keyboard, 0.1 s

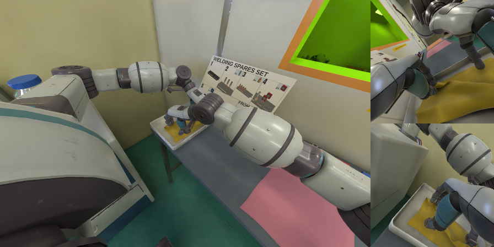R -50 450 424, -15 98 15, -71 -21 68, 53, tips 22 20 153, 30 94 154, 6 94 154. L 94 457 491, 22 95 -22, -67 31 68, 3, tips 21 -45 154, 30 -61 148, 6 -76 155. Base. Head 48 45. Camera 487, 0 71 71, 100 0 0

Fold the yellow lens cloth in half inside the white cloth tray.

R> a1 w2 z19 thumb -1 -1 0 index 0 4 0 middle 0 3 0 L> x3 thumb 1 -1 1
